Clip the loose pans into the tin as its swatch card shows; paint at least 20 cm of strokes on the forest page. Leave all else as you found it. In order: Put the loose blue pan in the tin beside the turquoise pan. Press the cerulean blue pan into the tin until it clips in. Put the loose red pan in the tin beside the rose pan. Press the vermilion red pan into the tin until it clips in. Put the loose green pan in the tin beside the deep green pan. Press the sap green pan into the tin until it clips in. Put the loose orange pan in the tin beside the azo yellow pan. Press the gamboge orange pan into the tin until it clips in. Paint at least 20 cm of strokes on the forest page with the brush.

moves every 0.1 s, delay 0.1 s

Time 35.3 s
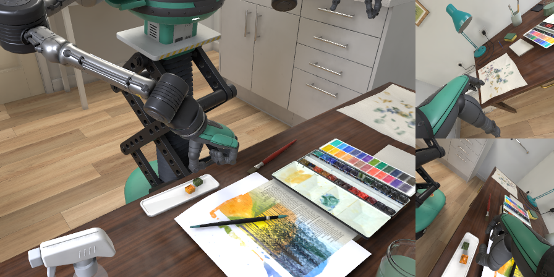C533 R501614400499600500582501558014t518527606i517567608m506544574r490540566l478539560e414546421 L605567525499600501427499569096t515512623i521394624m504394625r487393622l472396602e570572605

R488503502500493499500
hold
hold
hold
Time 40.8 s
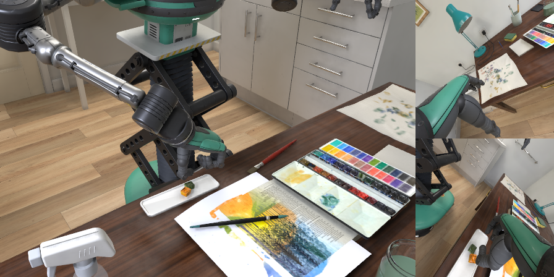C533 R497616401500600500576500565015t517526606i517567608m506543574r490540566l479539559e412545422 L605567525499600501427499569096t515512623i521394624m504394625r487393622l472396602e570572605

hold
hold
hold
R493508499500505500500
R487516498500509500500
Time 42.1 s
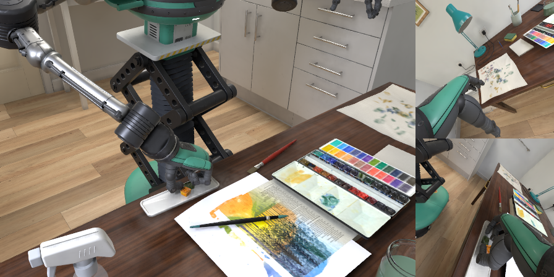C533 R491627400500600500585500553014t517526606i517567608m506543574r490540566l479539559e409544424 L605567525499600501427499569096t515512623i521394624m504394625r487393622l472396602e570572605

R503500497
R503499497
R502499497
R502499498
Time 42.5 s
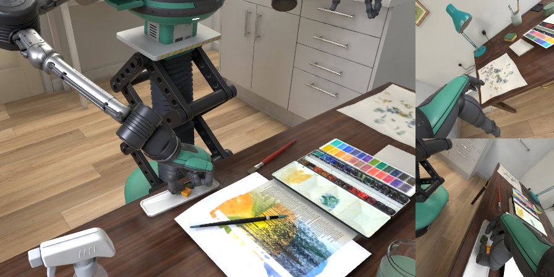C533 R492627399500600500585500553014t517526606i517567608m506543574r490540566l479539559e410545423 L605567525499600501427499569096t515512623i521394624m504394625r487393622l472396602e570572605

hold
hold
R499500501
R498500501
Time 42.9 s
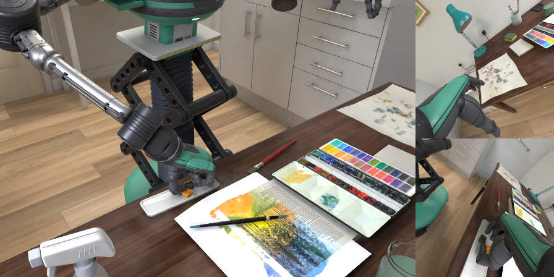C533 R492627398500600500585500553014t517526606i517567608m506543574r490540566l479539559e410545423 L605567525499600501427499569096t515512623i521394624m504394625r487393622l472396602e570572605

R497500501
R498499501
R499499501
hold
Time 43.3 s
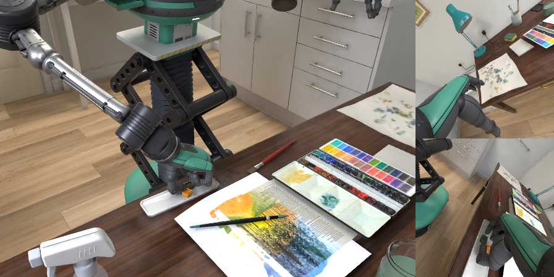C533 R492626399500600500585500553014t517526606i517567608m506543574r490540566l479539559e409545424 L605567525499600501427499569096t515512623i521394624m504394625r487393622l472396602e570572605

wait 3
Rt501503500i501495500
hold
R500500500t501503500i501495500
Rt500503500i500495500
Ri500495500
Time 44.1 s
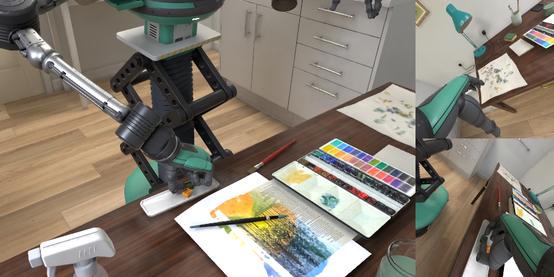C533 R492626399500600500585500553008t518530606i518562608m506543574r490540566l479539559e409545424 L605567525499600501427499569096t515512623i521394624m504394625r487393622l472396602e570572605

Rt500503500i501495500
Rt500499500i500499499
Rt500502499i500497498m500500498r500500498l500500499
Rm500500497r500500497l500500497
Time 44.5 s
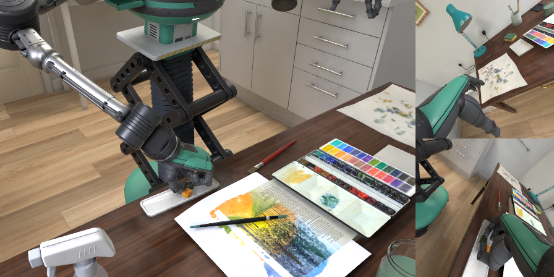C533 R492626399500600500585500553006t518531607i518559608m506543574r490540566l479539559e409545424 L605567525499600501427499569096t515512623i521394624m504394625r487393622l472396602e570572605

Rt500503499m500500497
Ri501496498m500500497r500500497l500500498
Rm500500497r500500497l500500498
Rm500500497l500501498
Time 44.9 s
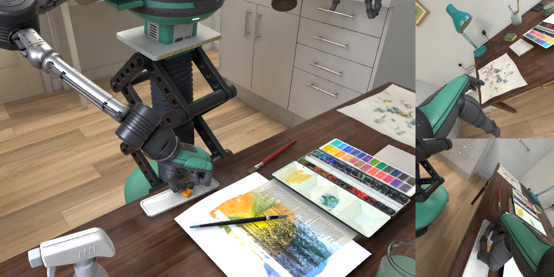C533 R492626399500600500585500553005t518532606i518560608m507544570r490540563l479539556e409545424 L605567525499600501427499569096t515512623i521394624m504394625r487393622l472396602e570572605

hold
R500497500m500501498r500501498l500501499
R501492500501500500500
R505481500501503500500
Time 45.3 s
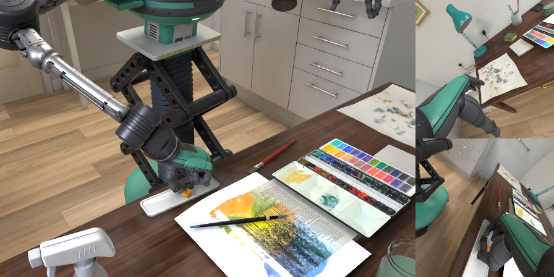C533 R492626399500600500585500553005t518532607i518560608m507544567r490541560l478541554e409544424 L605567525499600501427499569096t515512623i521394624m504394625r487393622l472396602e570572605

R510472500502507501500
R517468500502513502500
R525469500503517502500
R532475500503519502500
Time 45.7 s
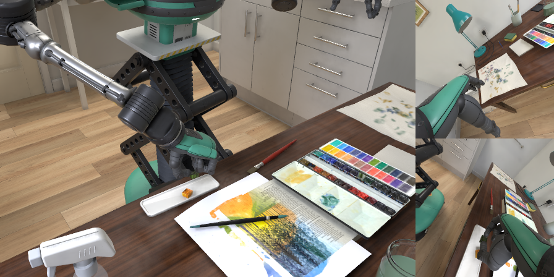C533 R497615399498600502591501542005t518532607i518560608m507545566r490541559l478541554e408542424 L605567525499600501427499569096t515512623i521394624m504394625r487393622l472396602e570572605

R537482500504520502500
R540489500504520502500
R542493500503520502500e523507490
R543495500503520502500
